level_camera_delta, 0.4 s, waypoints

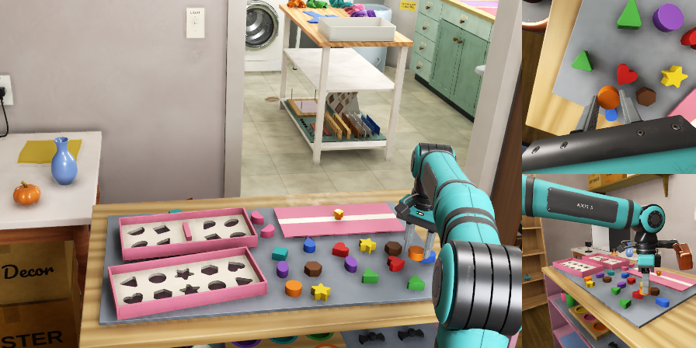R 402 786 1247, 0 100 0, -79 0 62, 36. Base. Camera 852, 2 44 90, 100 -4 0

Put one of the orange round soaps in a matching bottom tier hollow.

R406472477500500500491 B500500500
